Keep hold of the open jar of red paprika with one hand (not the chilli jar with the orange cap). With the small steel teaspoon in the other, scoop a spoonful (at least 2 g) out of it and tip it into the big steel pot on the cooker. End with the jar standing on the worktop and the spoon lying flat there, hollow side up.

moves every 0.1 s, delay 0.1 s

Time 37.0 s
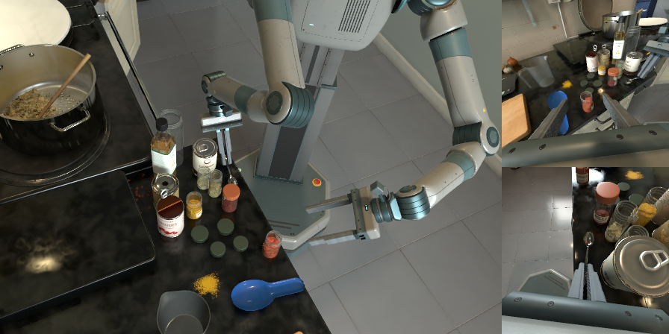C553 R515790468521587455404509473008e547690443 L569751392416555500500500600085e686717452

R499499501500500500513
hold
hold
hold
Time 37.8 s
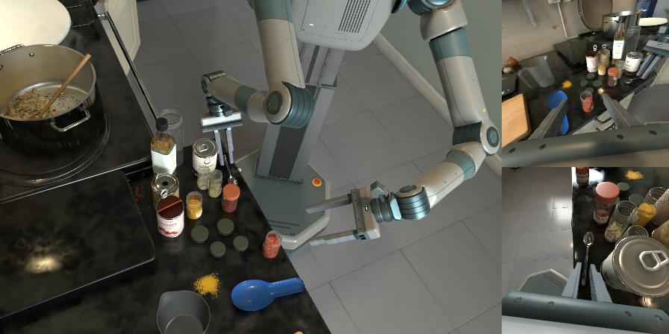C553 R514790468521587455404509473021e547690443 L569751392416555500500500600085e686717452

R500496501
R501490501500500499500
R504480501501500496500
R508470499503501493500e490468489
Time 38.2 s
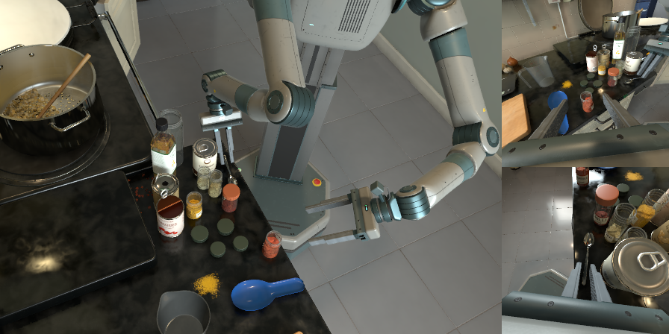C553 R515788468521587455404510473021e547689443 L569751392416555500500500600085e686717452

R511460497504500491500e486453485
R514454494505498489500e489445486
R515450493506496487500e495441488
R515447492507494486500
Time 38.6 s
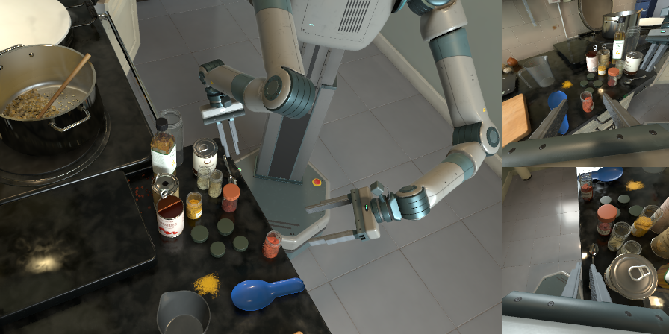C553 R520772466533586461407524473021e543671437 L569751392416555500500500600085e686717452

R513450492507493487500
R510457494506494489500
R507470496504496492500
R503484498
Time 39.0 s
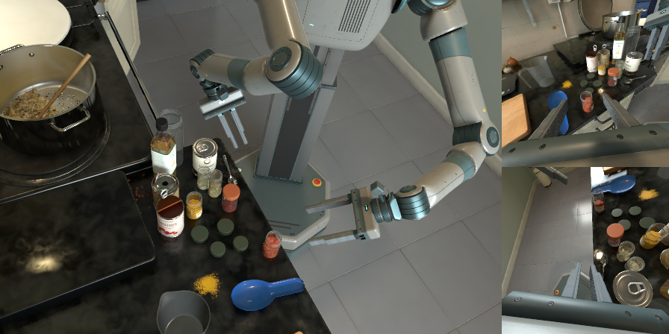C553 R524757464546583469412537470021e543656436 L569751392416555500500500600085e686717452

R501494500501499498500
hold
hold
hold
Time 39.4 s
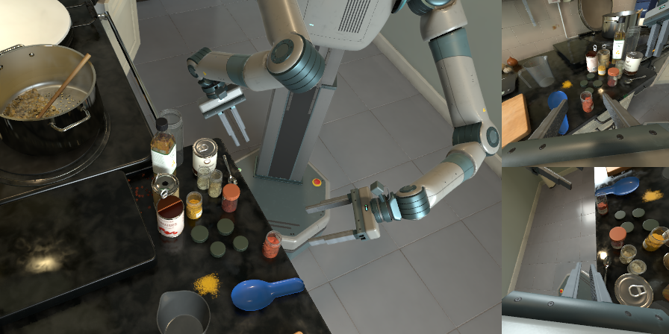C553 R524755463549582471414540469021e543652437 L569751392416555500500500600085e686717452

hold
hold
hold
hold
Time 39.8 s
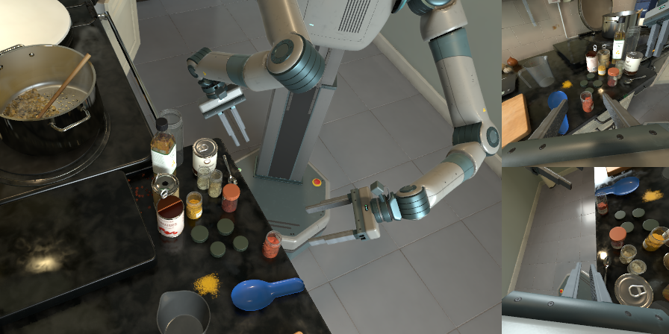C553 R524755463549582471414540469021e543652437 L569751392416555500500500600085e686717452

hold
hold
hold
hold
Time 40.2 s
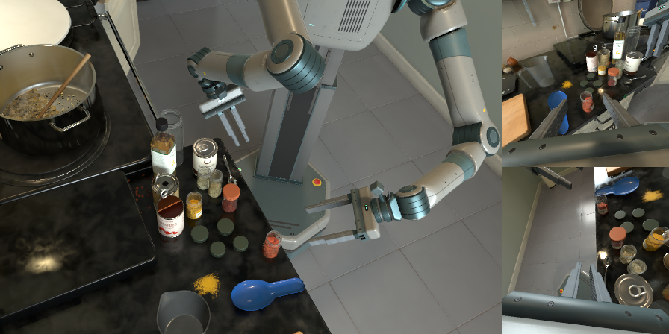C553 R524755463549582471414540469021e543652437 L569751392416555500500500600085e686717452

hold
hold
hold
hold
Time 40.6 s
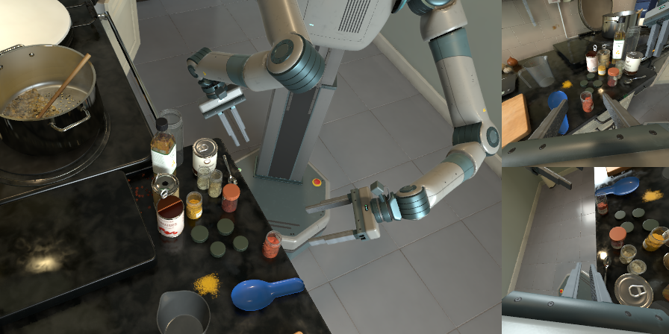C553 R524755463549582471414540469021e543652437 L569751392416555500500500600085e686717452

hold
hold
hold
hold
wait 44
done
